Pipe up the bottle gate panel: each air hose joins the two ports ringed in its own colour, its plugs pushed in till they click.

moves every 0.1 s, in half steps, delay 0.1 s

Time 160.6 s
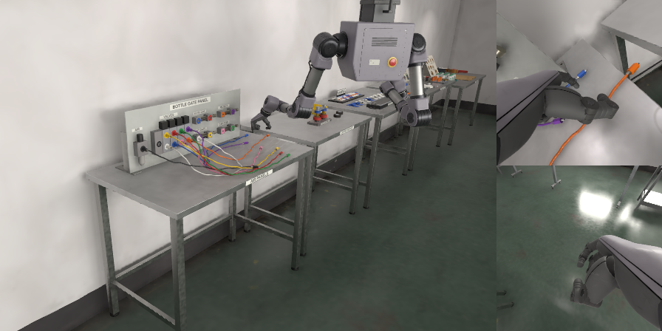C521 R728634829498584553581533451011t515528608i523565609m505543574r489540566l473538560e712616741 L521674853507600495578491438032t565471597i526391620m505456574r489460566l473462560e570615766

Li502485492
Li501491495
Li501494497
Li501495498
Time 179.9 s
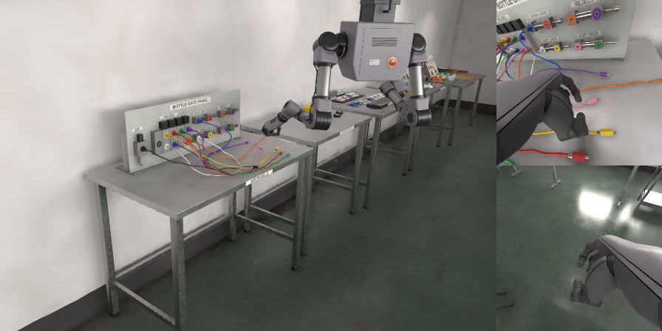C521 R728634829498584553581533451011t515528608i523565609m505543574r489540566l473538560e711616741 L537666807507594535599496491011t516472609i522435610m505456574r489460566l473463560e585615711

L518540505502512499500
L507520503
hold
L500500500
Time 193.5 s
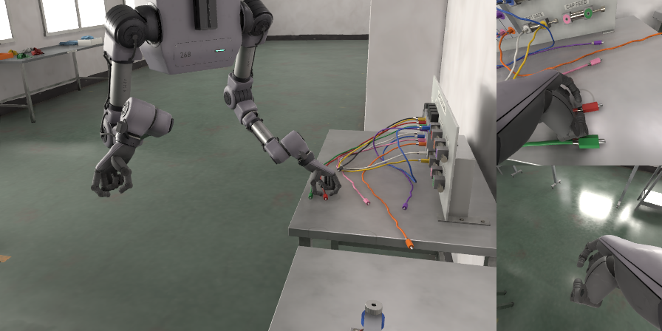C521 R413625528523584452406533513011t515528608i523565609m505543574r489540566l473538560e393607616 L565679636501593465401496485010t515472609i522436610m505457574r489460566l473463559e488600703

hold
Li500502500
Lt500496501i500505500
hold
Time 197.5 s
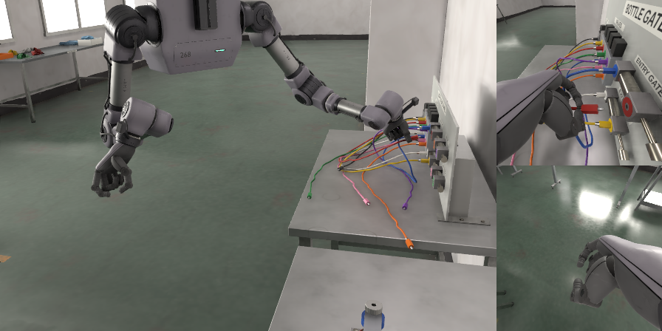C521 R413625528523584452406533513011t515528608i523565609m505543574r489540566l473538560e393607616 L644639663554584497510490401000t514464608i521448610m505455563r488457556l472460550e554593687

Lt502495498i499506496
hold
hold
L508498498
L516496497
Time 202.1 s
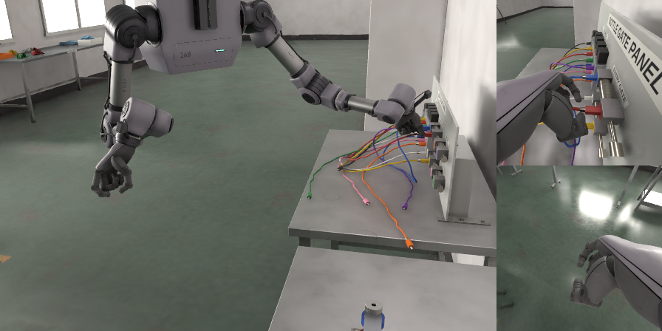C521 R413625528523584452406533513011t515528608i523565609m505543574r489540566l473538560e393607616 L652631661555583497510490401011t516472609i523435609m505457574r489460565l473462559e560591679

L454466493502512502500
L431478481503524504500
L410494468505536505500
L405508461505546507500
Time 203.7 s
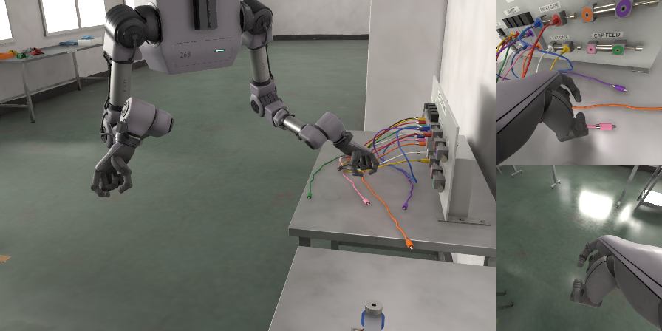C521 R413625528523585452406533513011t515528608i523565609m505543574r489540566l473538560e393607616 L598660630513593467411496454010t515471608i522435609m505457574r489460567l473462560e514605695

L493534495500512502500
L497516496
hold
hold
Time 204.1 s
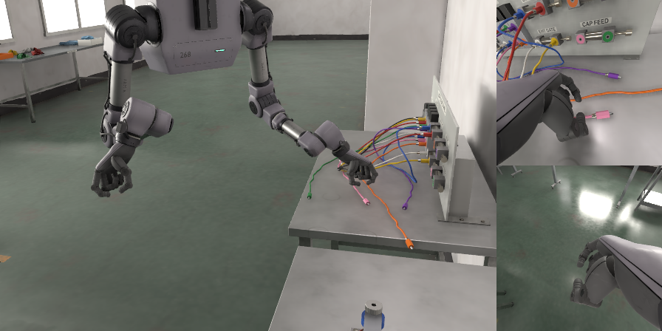C521 R413625528523584452406533513011t515528608i523565609m505543574r489540566l473538560e393607616 L596667629509594466408495461010t515471608i522435609m505457574r489460567l473462560e512606694

L500500502
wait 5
L502506498
L503514493500502500500
L503526485500504500500
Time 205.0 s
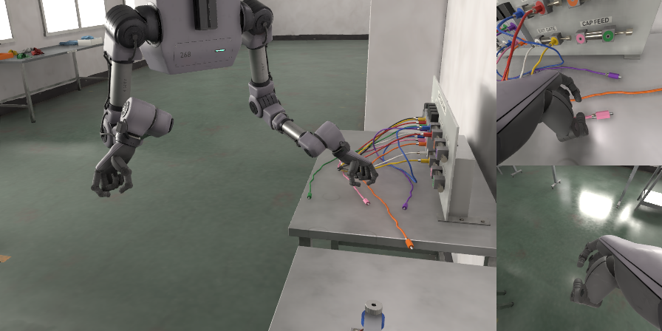C521 R413625528523585452406533513011t515528608i523565609m505543574r489540566l473538560e393607616 L596668629509594466408495461010t515471608i522435609m505457574r489460567l473462560e513606694

L504536479500506500500
L504542479500506500500
L503540483500506500500
L502534491
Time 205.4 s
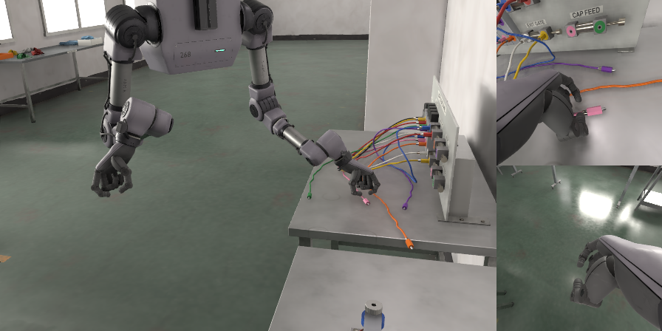C521 R413625528523584452406533513011t515528608i523565609m505543574r489540566l473538560e393607616 L597676625508594466406495465010t515471608i522435609m505457574r489460567l473462560e513608688

L499526496
L500514498
L500504500
hold
Lt500501501
Lt500499501i500501501
Lt500496501i500504501
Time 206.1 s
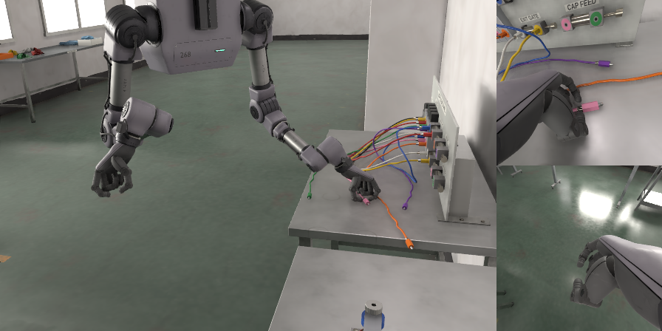C521 R413625528523584452406533513011t515528608i523565609m505543574r489540566l473538560e393607616 L597680624508594466406495466010t516471607i522436609m505457574r489460567l473462560e513609685

hold
Li500505500
Lt500498500i500505500
Li499505500
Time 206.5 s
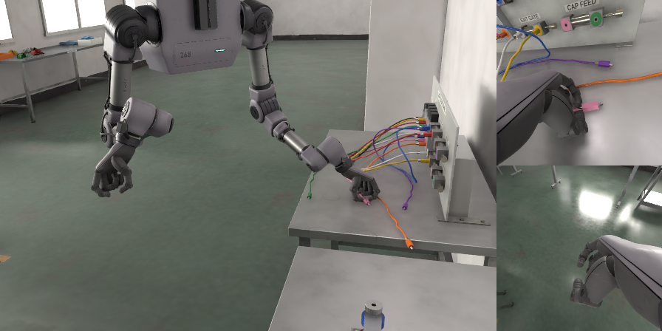C521 R413625528523584452406533513011t515528608i523565609m505543574r489540566l473538560e393607616 L598680624508594466406495466004t516468608i522440609m505457574r489460567l473462560e513609685

Lt499498501i499505500
Lt499497501i499504500
Lt499501501i500500501
Lt500497499i500503498m500500499r500500499l500500499
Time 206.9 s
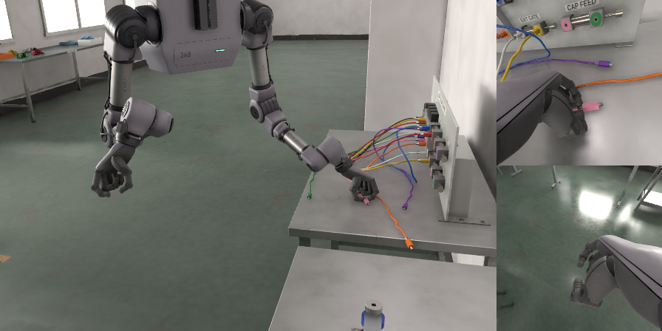C521 R413625528523584452406533513011t515528608i523565609m505543574r489540566l473538560e393607616 L598680624508594466406495466000t516466608i522446610m505457574r489460567l473462560e513609685

Lt501493497i500507495m500500497r500500497l500500497
Lt501490495i499510493
Lt501489496i499511494m500500497r500500497
Lm500500497r500500497l500500498
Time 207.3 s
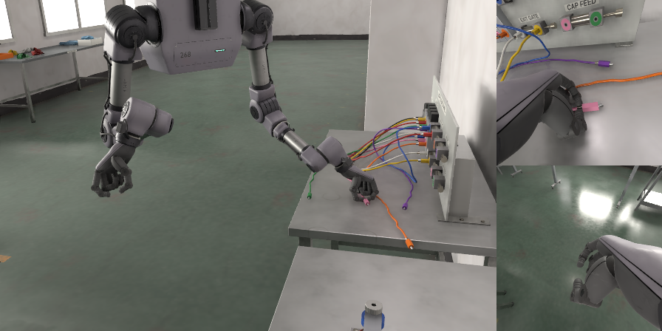C521 R413625528523584452406533513011t515528608i523565609m505543574r489540566l473538560e393607616 L598680624508594466406495466000t516465607i521446609m505457572r489460564l473462557e513609685

L498500502500498500500m500500497r500500497l500500498
L498486502500494500500m500500497r500500497l500500498
L499466504498486498500t502489496i499511493m500500497r500500497l500500498
L504446509498472498500t502492497i500508495m500500497l500499498
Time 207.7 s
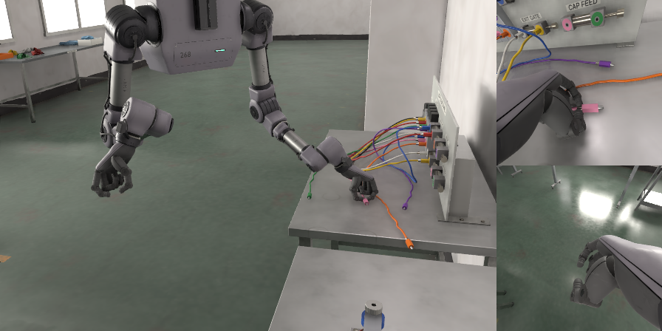C521 R413625528523584452406533513011t515528608i523565609m505543574r489540566l473538560e393607616 L597679624508594466407495465000t515464607i521447609m505456568r489460561l473462555e513609685

L509436513498460498500t502496499i500506497m500500497r500499497l500499498
L517436515498454498500t502495499m500500497l500499498
L528446517500450498500t502493498i500507496m500499498
L540462519500450498500t502492497i499509495r500498499l500499499
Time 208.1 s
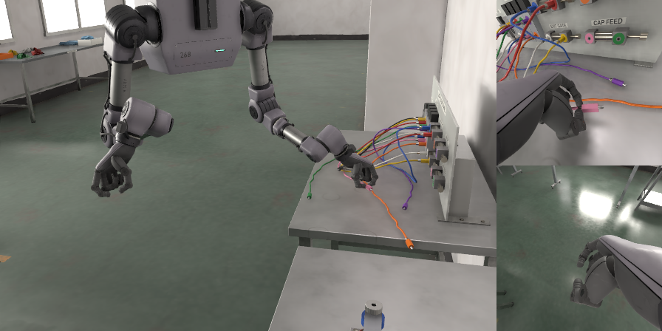C521 R413625528523584452406533513011t515528608i523565609m505543574r489540566l473538560e393607616 L599666627519593467419495441000t515464608i521447610m505456564r488459557l473461552e513609685

L549474519498450498500t502490496i499510494m500499499l500499499
L553486520498448498500t502492497i499509495
L554494518500450498500t502490496i499510494
L556500516499450496500t502491496i499509494
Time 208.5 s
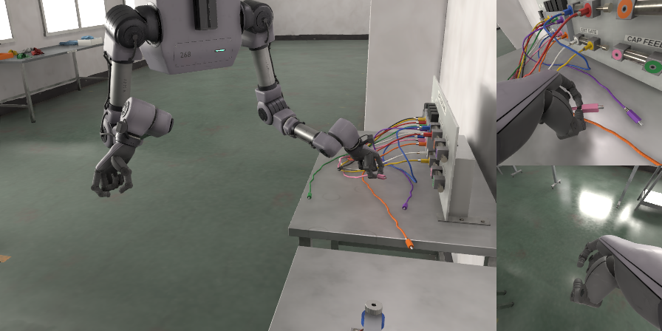C521 R413625528523584452406533513011t515528608i523565609m505543574r489540566l473538560e393607616 L610660631531592475446495416000t515464608i521447610m505455563r488458556l472460551e522609678

L558502515497450496500t502490496i499510494
L560506515498450498500t502489495i499511493
L562506513500450498500t503488494i499512492
L563506508500456498500
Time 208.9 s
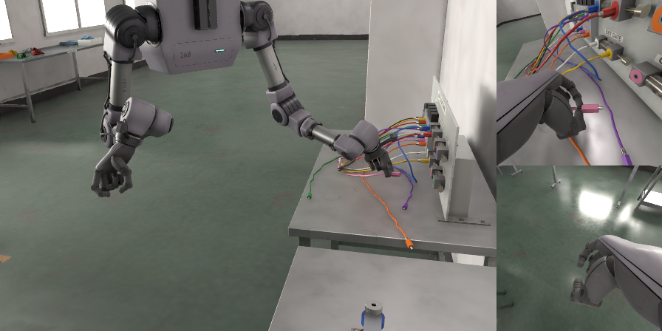C521 R413625529523584452406533513011t515528608i523565609m505543574r489540566l473538560e393607616 L622661635540591486481494402000t514464608i521447610m505455563r488458556l472460551e535607667

L556506505498464498500t503489495i499511493
L544506504498476498500t502492497i499508495m500500501
L529504501500488500500t502496498i500505497m500500502r500500502l500500502
L514502499m500501504r500501503l500501503
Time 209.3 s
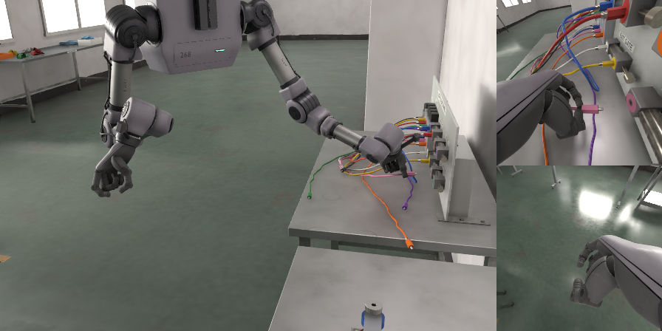C521 R413625528523584452406533513011t515528608i523565609m505543574r489540566l473538560e393607616 L635662637544590497508492401000t514464608i521448610m505455563r488458556l472460551e547601654

Lt502495498m500501504r500501504
Lr500501502
Lt502494497i499507496m500500499r500500499l500500499
Lm500500497l500499498
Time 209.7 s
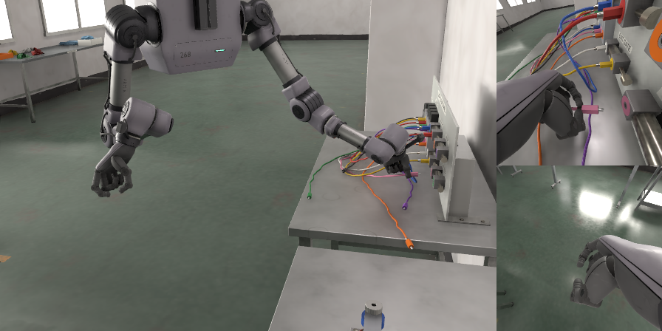C521 R413625528523585452406533513011t515528608i523565609m505543574r489540566l473538560e393607616 L636662637543590498510493401000t514464608i521447610m505456567r488459560l473461554e549599652

Lr500499497
L506498499m500499498
L516494499
L528490497
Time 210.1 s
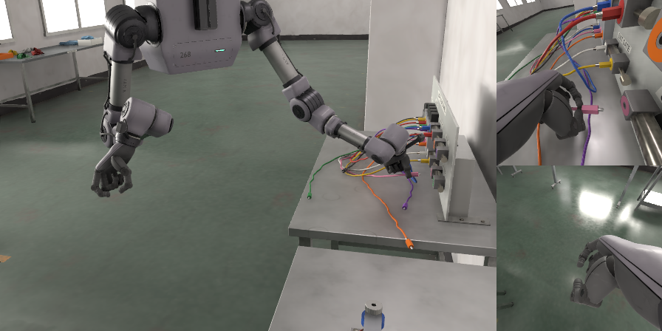C521 R413625528523585452406533513011t515528608i523565609m505543574r489540566l473538560e393607616 L637662637544590498510493401000t514464608i521448610m505456564r488458557l472460552e550599651

L533490494
L533492492
L525494493
L515496495
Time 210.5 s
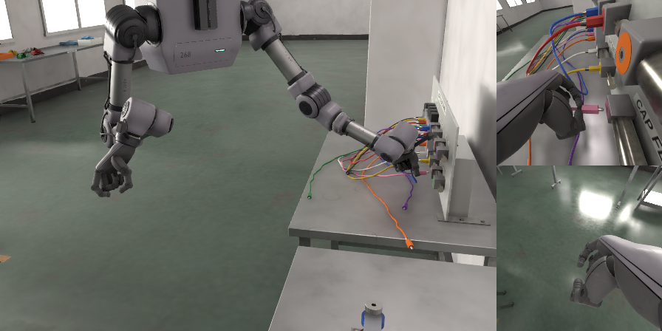C521 R413625528523584452406533513011t515528608i523565609m505543574r489540566l473538560e393607616 L644660636543590498510493401000t514464608i521448610m505455564r488458556l472460552e555595646

L507498497
L503494495t503493497m500500499r500499499l500499499
L503488493t503492497i500508495
L502486491t503491496i499509494
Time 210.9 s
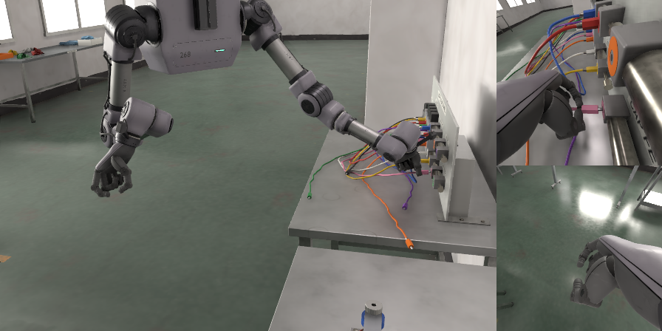C521 R413625529523585452406533513011t515528608i523565609m505543574r489540566l473538560e393607616 L645659635543590498510493401000t514464608i521447610m505455563r488457556l472460551e556593644

L504488491t503490495i499511493
Lt503489495i499512492
L505494493t503488494i499513491
hold
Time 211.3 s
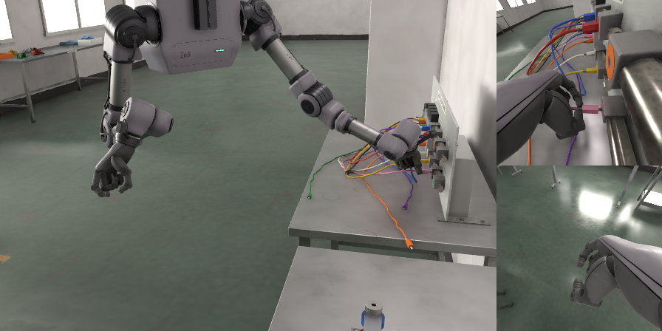C521 R413625529523585452406533513011t515528608i523565609m505543574r489540566l473538560e393607616 L645658635543590498510493401000t514463608i521447611m505455563r488457556l472459551e556593644

hold
L509496492
L514494489
L518492486
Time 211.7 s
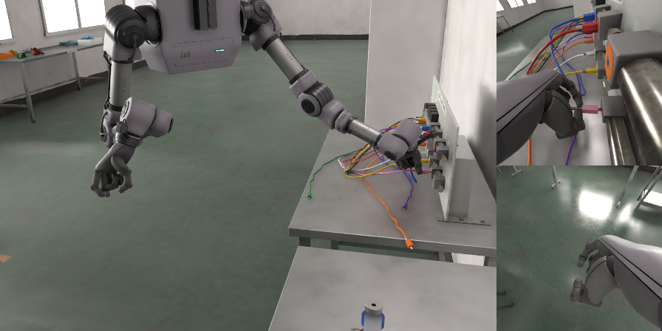C521 R413625529523585452406533513011t515528608i523565609m505543574r489540566l473538560e393607616 L645658635543590498510493401000t513463608i521446611m505455563r488457556l472459551e556593644

L521492484
L523490483
L527486481
L531484480
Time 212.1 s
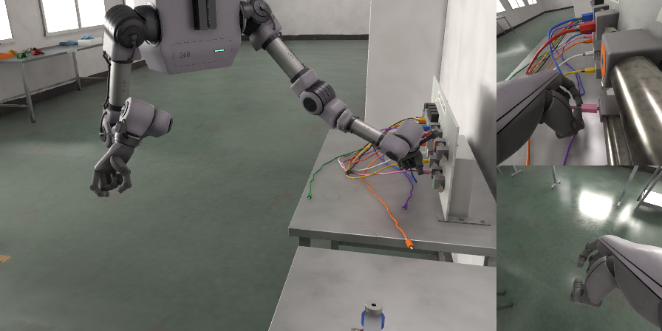C521 R412625529523585452406533513011t515528608i523565609m505543574r489540566l473538560e393607616 L646658634542591499511494401000t513461607i522445611m505455563r488457556l472459551e558591641

L533484479
L529484480
L527484483
L518488488
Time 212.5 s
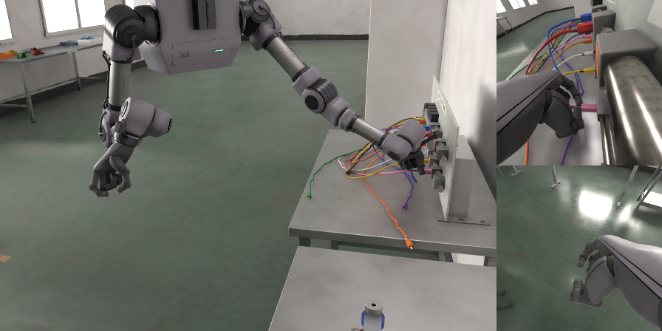C521 R412625529523585452406532513011t515528608i523565609m505543574r489540566l473538560e393607616 L647658634542591499511494401000t513461607i522444610m505455563r488457556l472459551e560588639

L507494495
L498498498
L490502502
L490504502
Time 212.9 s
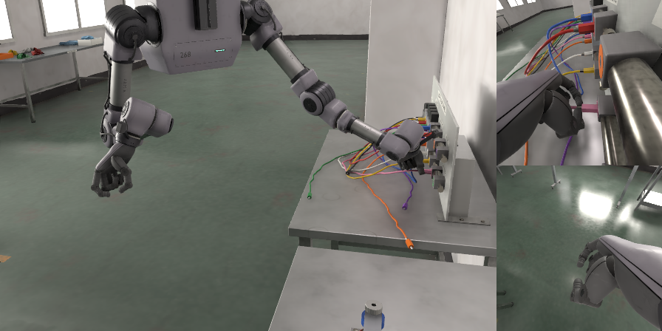C521 R413625529523585452406533513011t515528608i523565609m505543574r489540566l473538560e393607616 L647658634544590498510493401000t514462608i522445611m505455563r488457556l472459551e558591642

hold
hold
hold
hold
L494502499t503493496i500508493m500500502r500501502l500501502
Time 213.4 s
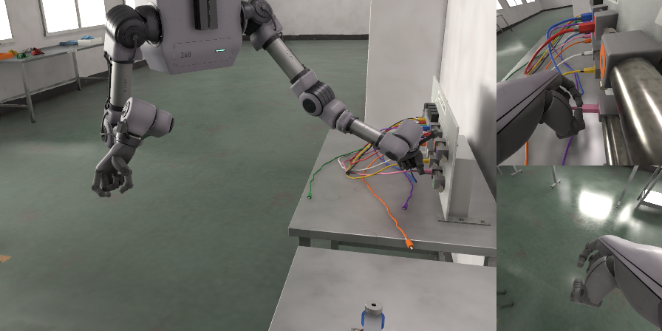C521 R413625528523584452406533513011t515528608i523565609m505543574r489540566l473538560e393607616 L646658634544590498510493401000t514463608i521446611m505455563r488457556l472459551e557592643

L496502499t502502499i500498497m500500506r500503506l500501504
L494500499t501508500i501490498m500503509r500502506l501503506
L488488500500504500500t501509501i501489499m500501508r500502507l500501505
L482474503500510500500m500500506r500501506l500501504
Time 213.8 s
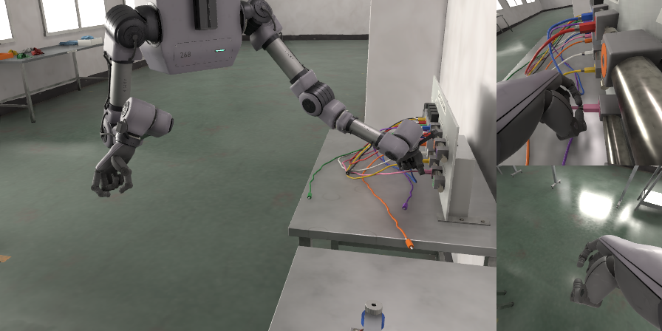C521 R413625528523584452406533513011t515528608i523565609m505543574r489540566l473538560e393607616 L645658634543590498509493401003t515467608i522440609m505457570r489459561l473462556e557592643

L478468504502526500500i500497501l500501503
L474470503502542502500
L469476500502552502500
L471486497502552500500
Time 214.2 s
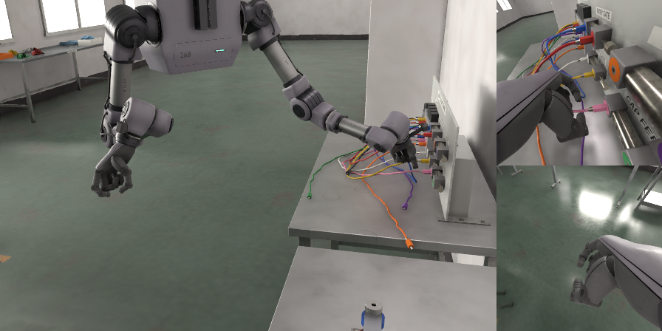C521 R413625528523585452406533513011t515528608i523565609m505543574r489540566l473538560e393607615 L640651634541590489486494401011t516472609i523435610m505456574r489460566l473463560e550599656

L472494493502552500500t500499500
L473500489502552502500
L477504486502552502500
L479508484502554502500
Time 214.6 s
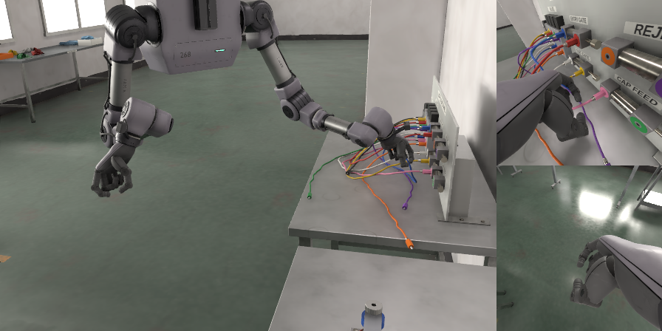C521 R413625528523585452406533513011t515528608i523565609m505543574r489540566l473538560e393607615 L634650631534591476450496414011t516472609i523435610m505456574r489460566l473463560e542603671

L482510483502554500500
L486512482500552500500
L490514480500552502500
L492516479502552502500
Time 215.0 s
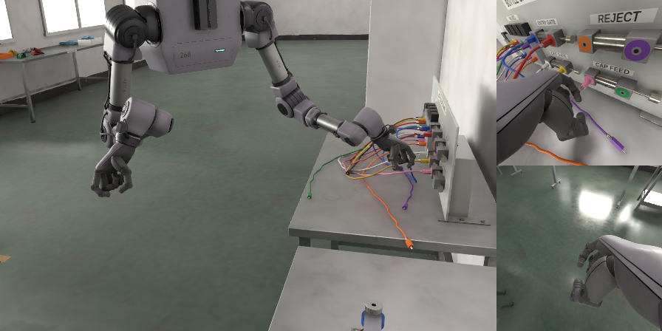C521 R413625528523585452406533513011t515528608i523565609m505543574r489540566l473538560e393607615 L630653627521592467420497440010t516471609i523435610m505456574r489460566l473463560e538603682

L496518480502552500500
L498520480500552502500
L502522479500552502500
L506524478502554500500
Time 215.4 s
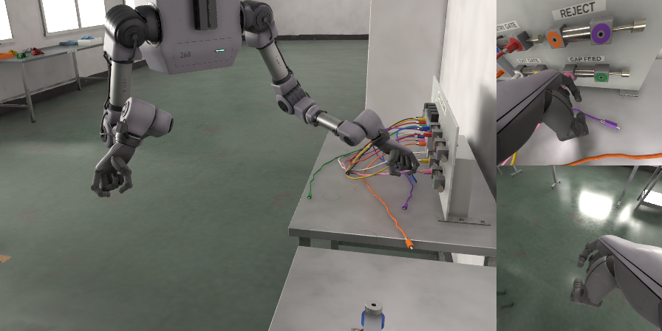C521 R413625528523585452406533513011t515528608i523565609m505543574r489540566l473538560e393607616 L628657622506593463403497475010t516471609i523435610m505456574r489460566l473463560e539601687

L508528480502554502500
L511528482502552502500
L513526483502546502500
L511526486502538500500
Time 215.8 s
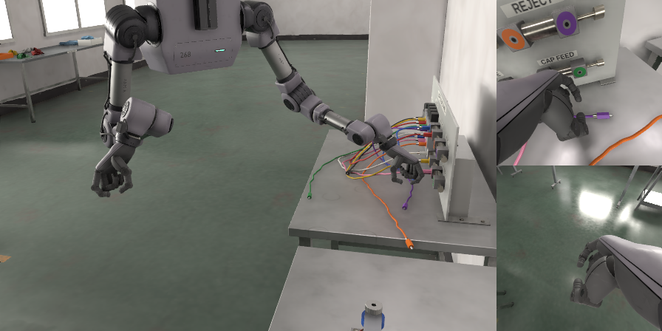C521 R413625528523584452406533513011t515528608i523565609m505543574r489540566l473538560e393607616 L630663618491593465401496514010t516471609i523435610m505456575r489460566l473463560e544599687

L510518490500526500500
L507512495500518500500
hold
hold
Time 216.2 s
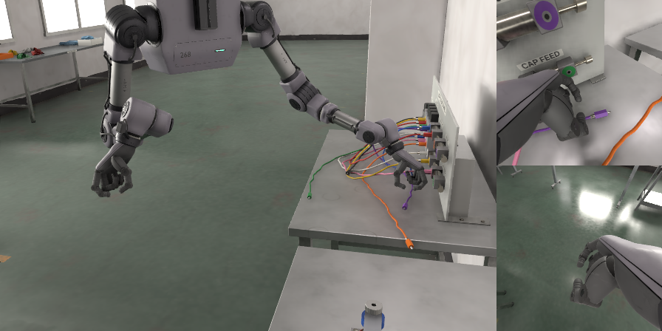C521 R413625528523584452406533513011t515528608i523565609m505543574r489540566l473538560e393607616 L632666616485593468405496531010t516471609i523435610m505456575r489460566l473463560e549598682

hold
hold
L497514494500498500500
L494528489500494500500
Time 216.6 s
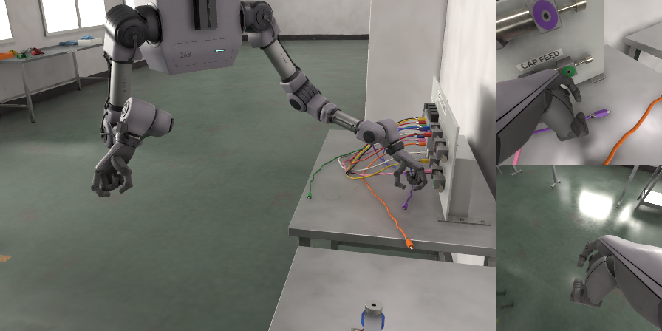C521 R413625528523584452406533513011t515528608i523565609m505543574r489540566l473538560e393607616 L631667616485593468405496531010t516471609i523435610m505456574r489460566l473463560e549598682

L493544483500490500500
L492552481500488500500
L493548485
L496536491
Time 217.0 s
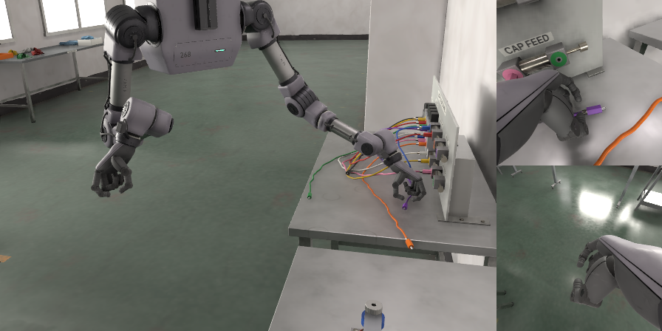C521 R413625528523584452406533513011t515528608i523565609m505543574r489540566l473538560e393607616 L630676613487593466403495525010t516471609i523435610m505456575r489460566l473463560e546601674

L500520498
hold
Lt500501500
hold
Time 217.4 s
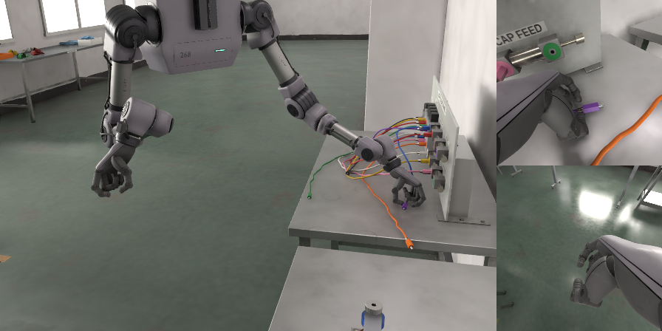C521 R413625528523584452406533513011t515528608i523565609m505543574r489540566l473538560e393607616 L630680612488593466403496524010t516471608i522435610m505456575r489460566l473463560e546602670

Lt500500501i500502500
Lt500496501i500505500
hold
Li499505500
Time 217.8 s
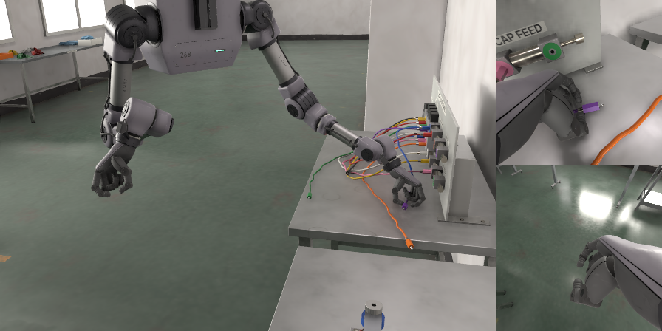C521 R413625528523585452406533513011t515528608i523565609m505543574r489540566l473538560e393607616 L630680612488593467403496524007t516469608i522438610m505456575r489460566l473463560e546602670

Lt499498500i499505500
Lt499498500i500505500
Lt499498500i499505500
Lt499497501i499505500
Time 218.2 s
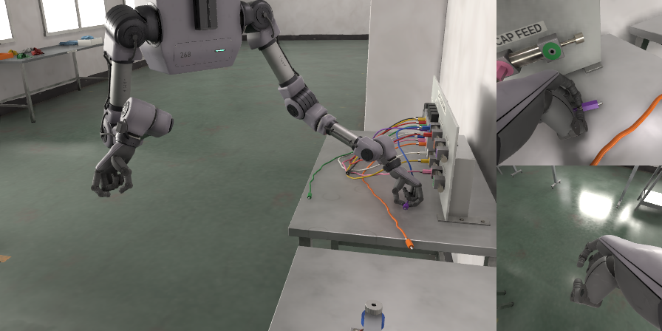C521 R413625528523584452406533513011t515528608i523565609m505543574r489540566l473538560e393607616 L630680612488593467403496524001t516467608i522444610m505456575r489460566l473463560e546602670

Lt499500500i500502499
Lt501495498i500505496m500500498r500499498l500499498
Lt501491496i499508494m500500497r500500497l500500497
Lt501488495i499511493m500500497r500500497
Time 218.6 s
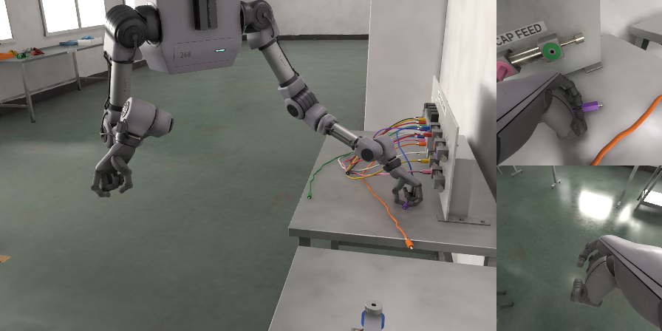C521 R413625528523584452406533513011t515528608i523565609m505543574r489540566l473538560e393607616 L630680612488593467403496524000t516466607i521447609m505456573r489460565l473462559e546602670

Lt501489496m500500497r500500497l500500498
Lt501493498i500508496m500500497r500500497l500500498
L498500502500498500500t501495499i500506497m500500497r500500497l500500498
L498484502500492500500t501493498i499508496m500500497r500500497l500500498
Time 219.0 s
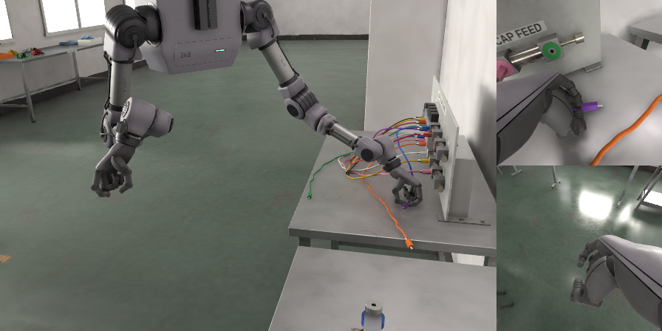C521 R413625528523584452406533513011t515528608i523565609m505543574r489540566l473538560e393607616 L630680612488593467403496524000t515464607i521447609m505456569r489460561l473462556e546602670

L495468505498482500500t501494498i500507496m500500497r500499497l500499498
L491454508496468499500t501495499i500506497m500500497r500499497l500499498
L484450511495456497500t501494498i499507496m500500497l500499498
L480450512495452497500t501493497i499508495m500500497r500499498l500499498
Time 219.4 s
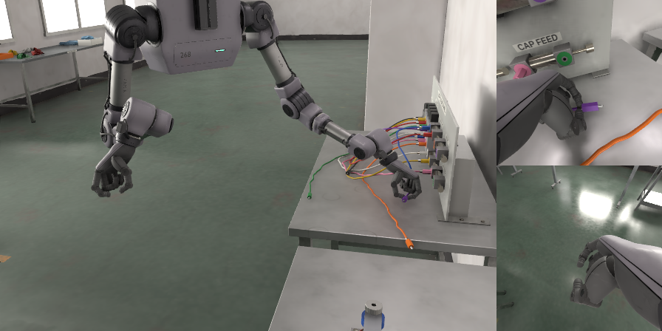C521 R413625528523585452406533513011t515528608i523565609m505543574r489540566l473538560e393607616 L629672613494593463400496506000t515465608i521447610m505456566r488459558l473462553e542603675

L482454510493452497500t501491496i499510494m500499498
L482456510493448497500t501490496m500499498r500499499l500499499
L479460508493448497500t502489495i499511493r500499499l500499499
L479462506493450497500i499512492
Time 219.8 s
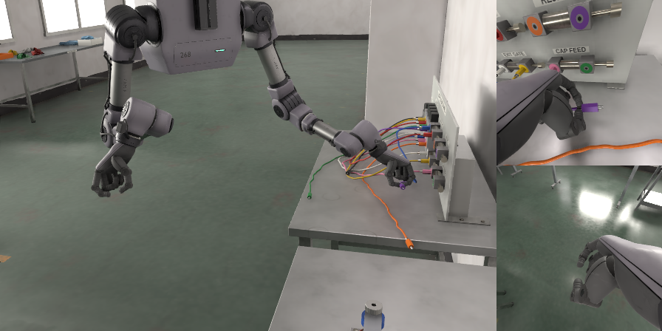C521 R413625528523585452406533513011t515528608i523565609m505543574r489540566l473538560e393607616 L625662616511591460405498470000t514464608i521447610m505455563r488458556l472460551e535605680

L481462506493450497500t503489495
L481464506495450497500
L480464504495450497500
L482462501493450497500
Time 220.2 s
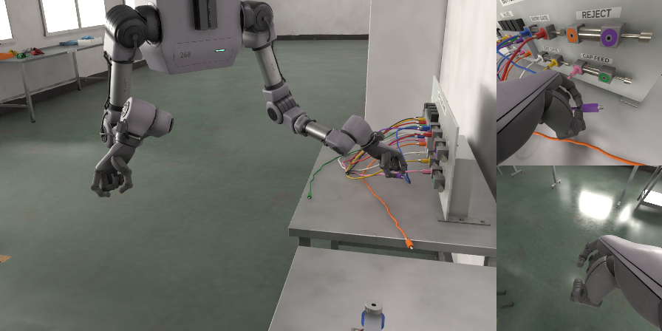C521 R413625528523584452406533513011t515528608i523565609m505543574r489540566l473538560e393607616 L621654617528589464422499437000t514464608i521448610m505455562r488457555l472460551e529608677

L482464501494450499500
L484462499496450499500
L487460498496450499500
L499460496496452499500
